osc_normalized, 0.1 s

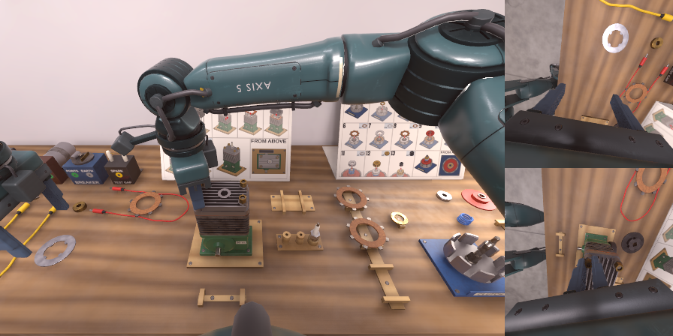R 399 103 194, 1 0 -100, 93 36 1, 12. L 346 361 185, 0 0 -100, 100 -1 0, 84. Base. Head 0 40. Camera 114 0 507, 77 0 -64, 0 -100 0

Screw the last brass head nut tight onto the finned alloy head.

[-0.001, 0.000, -0.002, 0.003, 0.002, -0.353, 0.87, 0.000, 0.000, 0.000, 0.000, 0.000, 0.000, -0.53, 0.000, 0.000, 0.000, 0.000, 0.000]
